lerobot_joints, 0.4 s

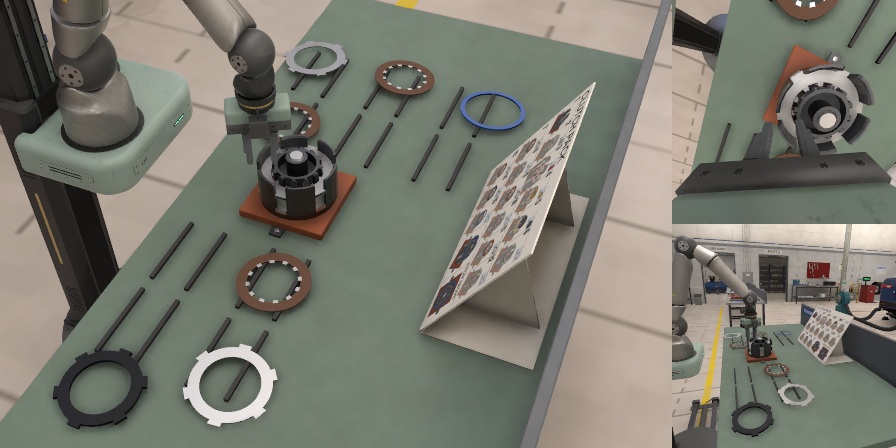R joints -6 10 -12 126 3 44 52, 418 -33 124, 0 0 -100, 87 49 0, 33. Torso joints 520. Base. Camera 1010 -1057 1178, -28 63 -73, 92 39 -1
{"j1.pos": -5.9, "j2.pos": 10.0, "j3.pos": -11.9, "j4.pos": 126.0, "j5.pos": 3.1, "j6.pos": 44.4, "j7.pos": 52.5, "grip.pos": 30, "t1.pos": 520.2, "forward.pos": 0.0, "left.pos": 0.0, "turn_left.pos": 0.0}

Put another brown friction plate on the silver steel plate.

{"j1.pos": 1.3, "j2.pos": 14.2, "j3.pos": -14.5, "j4.pos": 121.0, "j5.pos": 5.0, "j6.pos": 45.6, "j7.pos": 41.6, "grip.pos": 32, "t1.pos": 520.2, "forward.pos": 0.0, "left.pos": 0.0, "turn_left.pos": 0.0}
